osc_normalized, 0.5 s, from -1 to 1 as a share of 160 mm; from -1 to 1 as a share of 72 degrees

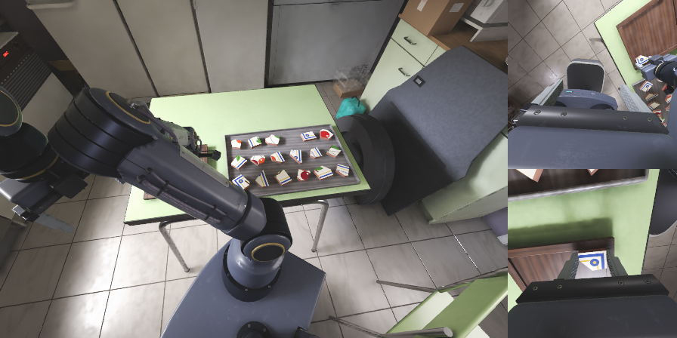R 384 -309 35, 0 0 -100, -59 80 0, 52. L 373 -58 318, 0 0 -100, 0 -100 0, 110. Base. Head -60 55. Camera 8 -63 686, 28 -49 -82, -87 -49 0

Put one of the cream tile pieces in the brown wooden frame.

[0.000, -0.003, 0.000, 0.000, 0.000, 0.000, -0.22, 0.000, 0.000, 0.000, 0.000, 0.000, 0.000, -1.00, 0.000, 0.000, 0.000, 0.000, 0.000]
